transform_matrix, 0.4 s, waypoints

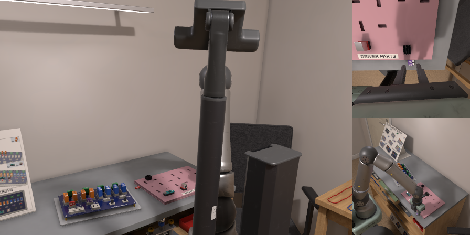R 322 -290 35, 0 0 -100, 8 -100 0, 28. Base. Camera -530 623 625, 75 -61 -25, -62 -78 4
matrix: 0.997 0.077 -0.003 0.322 0.077 -0.997 -0.003 -0.290 -0.004 0.003 -1.000 0.035; gripper: 0.028
base: 0.000 0.000 0.000

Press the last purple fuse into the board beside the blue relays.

matrix: 0.996 0.086 -0.004 0.324 0.086 -0.996 0.006 -0.290 -0.003 -0.007 -1.000 0.013
